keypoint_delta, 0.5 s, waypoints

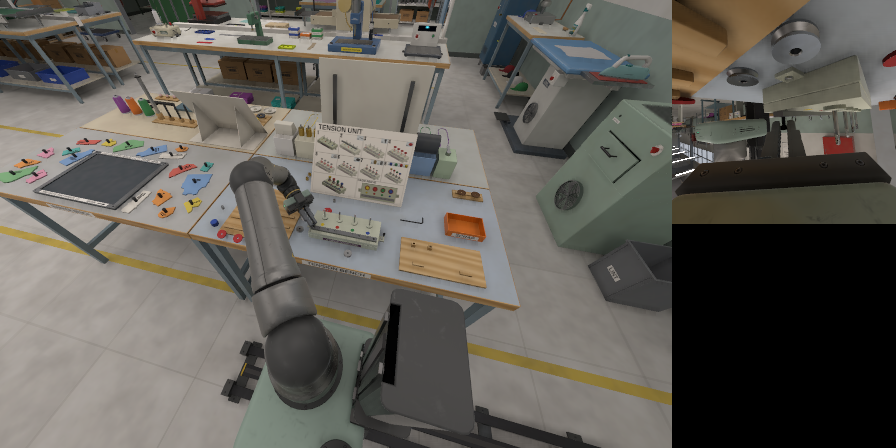R -91 673 573, 56 43 -71, 78 0 62, 9. Base. Camera 736, 0 77 64, 100 0 0

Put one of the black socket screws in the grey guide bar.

R500505500504499503497499497
